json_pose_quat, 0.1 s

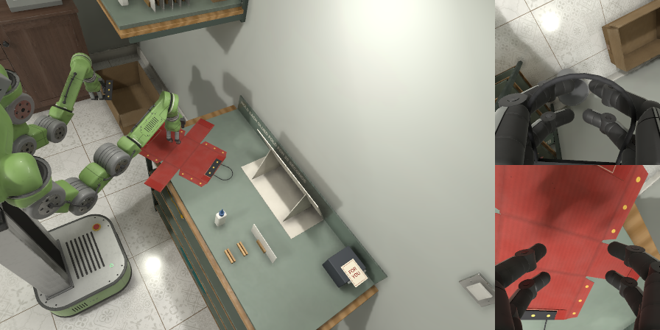R 637 67 920, 18 13 -97, 59 78 21, 66, tips 19 -41 146, 18 41 147, -18 41 147, -18 -41 147. L 414 484 879, 19 22 -96, 39 88 27, 14, tips 18 19 145, 18 -11 143, -18 -11 141, -18 14 141. Base. Camera 247 -851 2108, 41 42 -81, 84 -52 15
{"right": {"position": [0.637, 0.067, 0.920], "rotation": [0.066, 0.319, 0.941, 0.091], "gripper": 0.066, "thumb": [0.019, -0.041, 0.146], "index": [0.018, 0.041, 0.147], "middle": [-0.018, 0.041, 0.147], "ring": [-0.018, -0.041, 0.147]}, "left": {"position": [0.414, 0.484, 0.879], "rotation": [0.070, 0.210, 0.967, 0.127], "gripper": 0.014, "thumb": [0.018, 0.019, 0.145], "index": [0.018, -0.011, 0.143], "middle": [-0.018, -0.011, 0.141], "ring": [-0.018, 0.014, 0.141]}, "base": [0.000, 0.000, 0.000]}

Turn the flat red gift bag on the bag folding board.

{"right": {"position": [0.640, 0.040, 0.916], "rotation": [0.020, 0.427, 0.904, 0.033]}, "left": {"gripper": 0.011, "thumb": [0.018, 0.019, 0.144], "index": [0.018, -0.009, 0.143], "middle": [-0.018, -0.003, 0.139], "ring": [-0.018, 0.004, 0.139]}}
